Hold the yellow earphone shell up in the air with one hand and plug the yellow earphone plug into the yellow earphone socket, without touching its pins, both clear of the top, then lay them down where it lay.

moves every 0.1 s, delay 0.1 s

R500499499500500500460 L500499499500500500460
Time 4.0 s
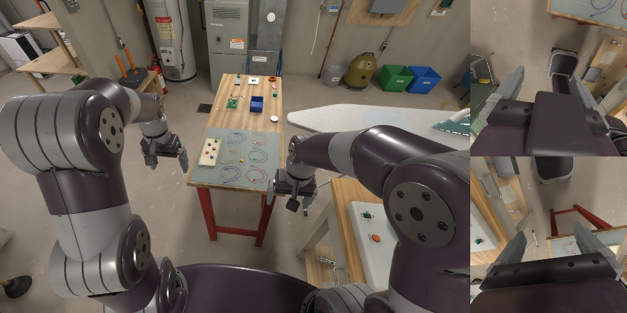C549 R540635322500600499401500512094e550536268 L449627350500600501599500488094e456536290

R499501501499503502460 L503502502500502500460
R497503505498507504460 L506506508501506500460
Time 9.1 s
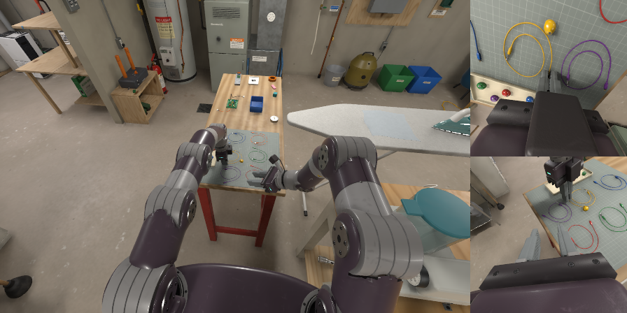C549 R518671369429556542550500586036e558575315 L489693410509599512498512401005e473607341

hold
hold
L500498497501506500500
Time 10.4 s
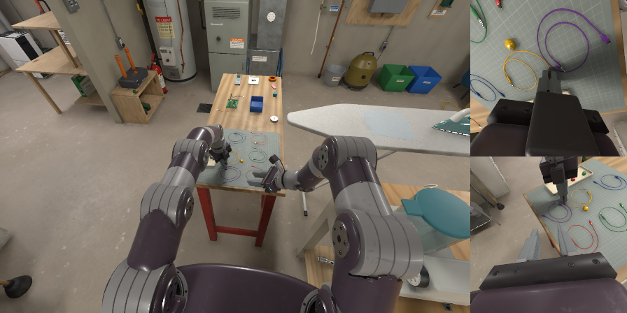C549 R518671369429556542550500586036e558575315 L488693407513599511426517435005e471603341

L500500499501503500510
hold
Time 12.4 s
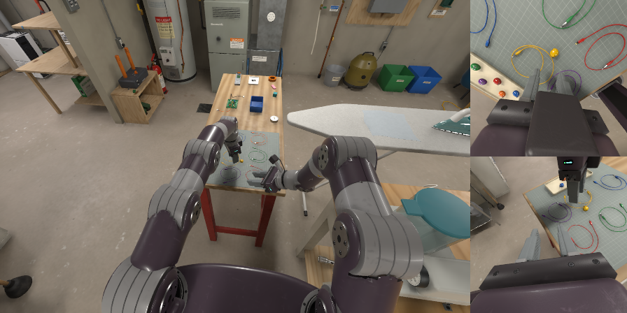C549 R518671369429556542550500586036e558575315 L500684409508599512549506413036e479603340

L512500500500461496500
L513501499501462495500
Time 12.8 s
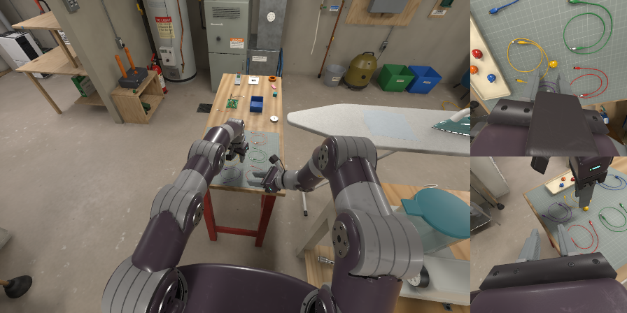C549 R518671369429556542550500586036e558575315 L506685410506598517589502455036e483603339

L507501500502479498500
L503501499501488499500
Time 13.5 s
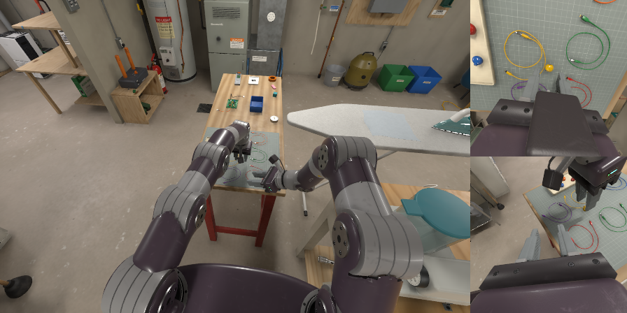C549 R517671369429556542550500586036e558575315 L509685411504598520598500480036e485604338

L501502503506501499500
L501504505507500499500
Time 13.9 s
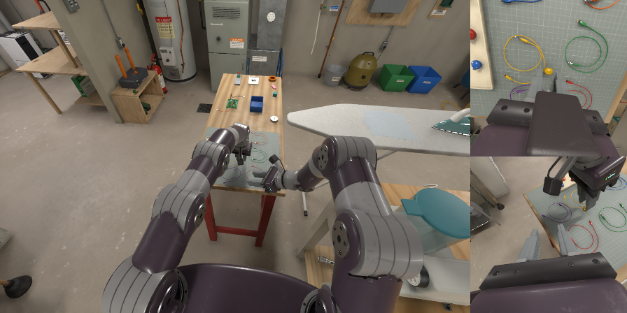C549 R517671369429556542550500586036e558575315 L509687412505596527598500480025e485602337

L501510504
L500509502
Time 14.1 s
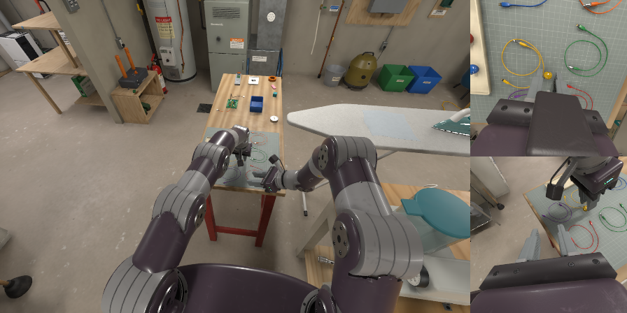C549 R517671369429556542550500586036e558575315 L510689414506595530598500480025e486605338

L499507500
L499503499
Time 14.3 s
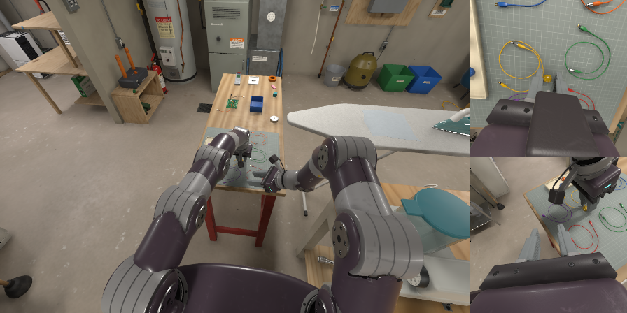C549 R517671369429556542550500586036e558575315 L510691415506595530598500480025e486608338

hold
L500499498500500499475
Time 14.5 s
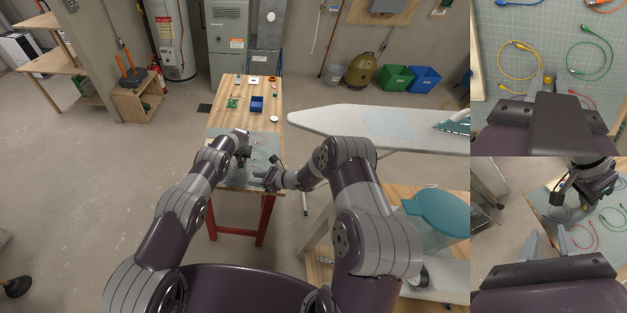C549 R517671368429556542550500586036e558575315 L510692415506595530598500480025e486609338

hold
hold
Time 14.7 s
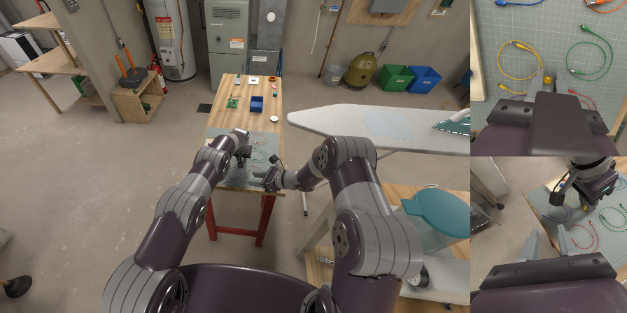C549 R517671369429556542550500586036e558575315 L510692415506595530598500480019e485609338

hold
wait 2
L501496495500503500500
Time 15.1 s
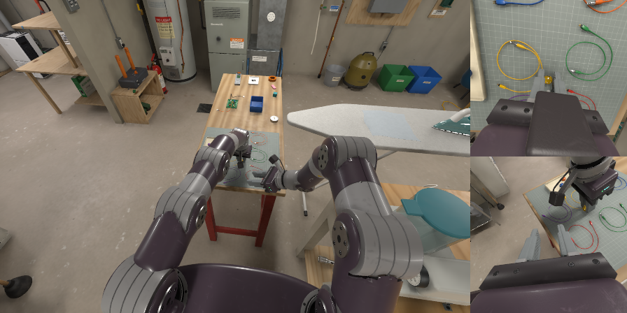C549 R517671369429556542550500586036e558575315 L510692415507595530598500480019e485609338

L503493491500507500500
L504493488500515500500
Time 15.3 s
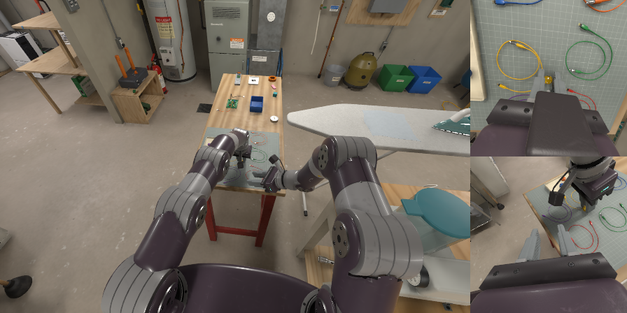C549 R517671368429556542550500586036e558575314 L510692414507595530598500478019e485607338

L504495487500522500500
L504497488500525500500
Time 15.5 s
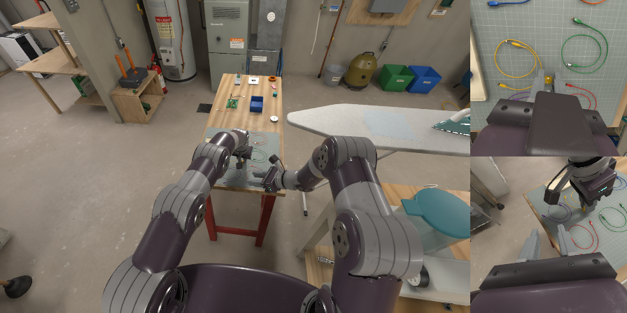C549 R517671369429556542550500586036e558575315 L511691412510595529595500468019e485603337

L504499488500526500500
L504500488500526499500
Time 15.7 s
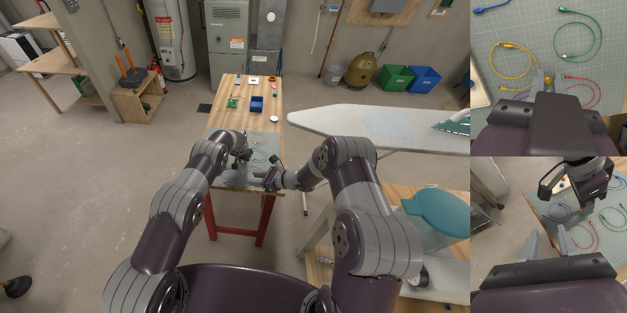C549 R517671369429556542550500586036e558575315 L512690410515595527587500450020e484601337

L504500488500525499500
L503503489500518500500
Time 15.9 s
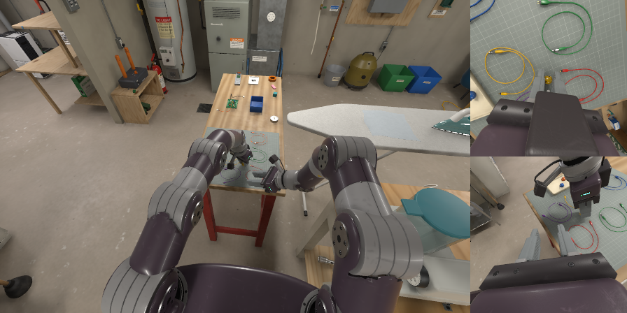C549 R517671369429556542550500586036e558575315 L513690407520595524575500434019e483600337

L503505490499510500500
L502503493499504500500
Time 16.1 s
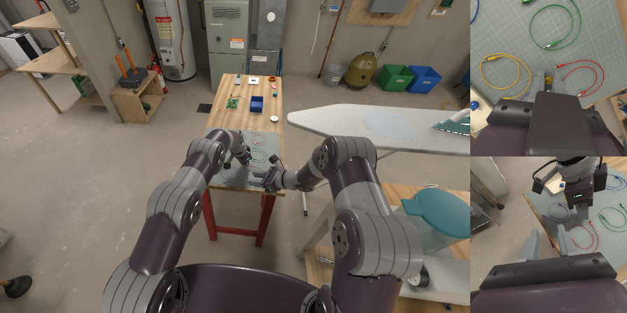C549 R518671369429556542550500586036e558575315 L514691405524595521565500424019e483600337

L500500497500501500510
L500499499501500500506
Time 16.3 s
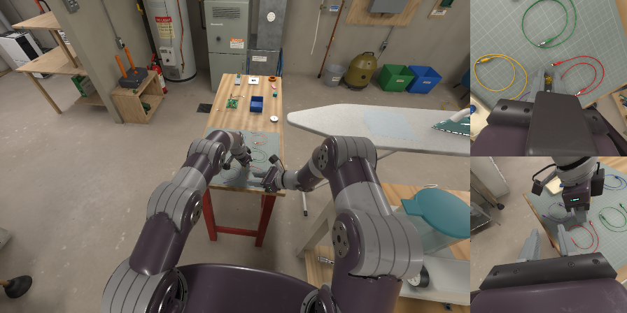C549 R517671369429556542550500586036e558575315 L515692404524595519562500422019e483600337

hold
L499499499500500500500
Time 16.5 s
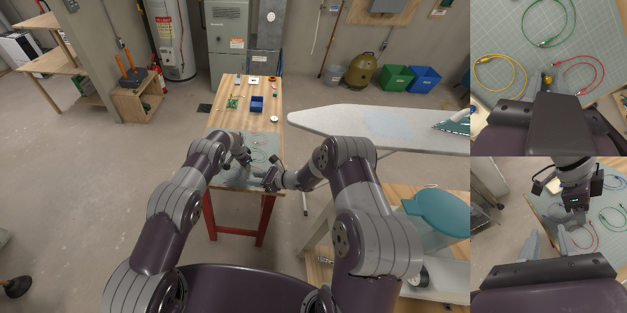C549 R517671369429556542550500586036e558575315 L515692404524595519562500422027e483600337

L499499499
hold
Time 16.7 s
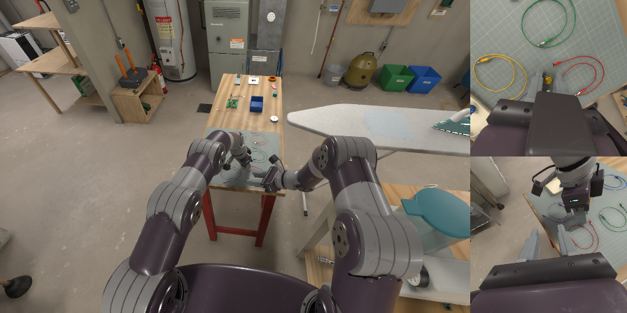C549 R517671369429556542550500586036e558575315 L515692404524595519562500422025e483600337

hold
L500494498
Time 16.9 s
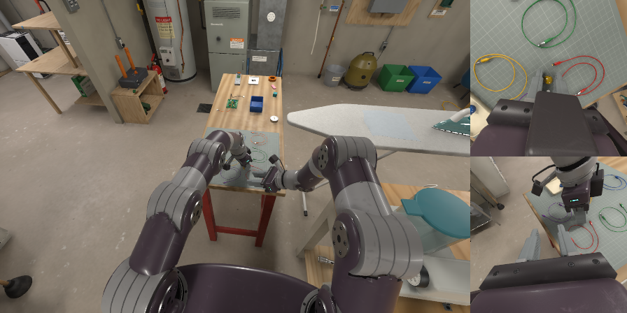C549 R517671369429556542550500586036e558575315 L515692404524595519562500422025e483600337

L499489498500500500512
L498485498
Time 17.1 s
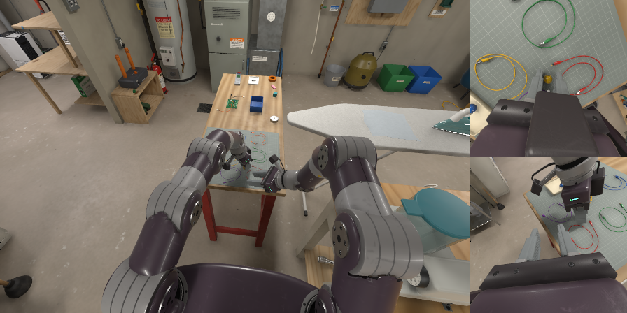C549 R517671369429556542550500586036e558575315 L515691403524595519562500422025e483599337

L497484497499500501500
L495487495496501505500
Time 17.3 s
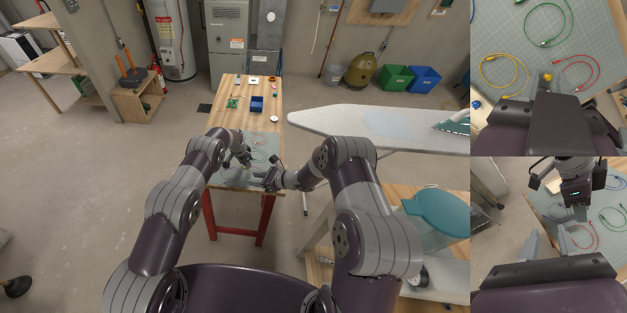C549 R517671369429556542550500586036e558575315 L514688403524595519562500422037e483596336

L494491494493501508500
L494497495493500509500
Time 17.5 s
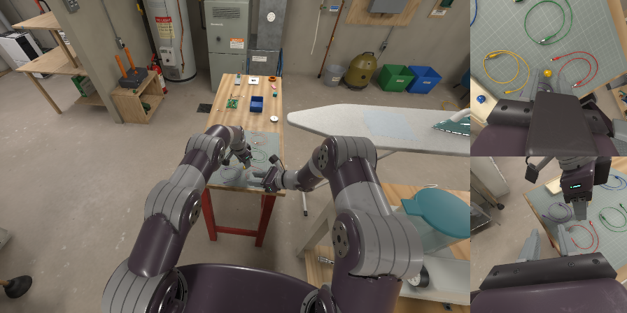C549 R518671369429556542550500586036e558575315 L513685402520597515561500421037e483595336

L495501496494499508500
L497501497
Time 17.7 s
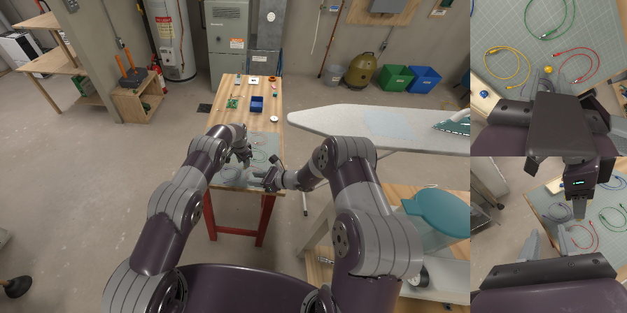C549 R517671369429556542550500586036e558575315 L512685402514599510562500421037e484596337

hold
hold
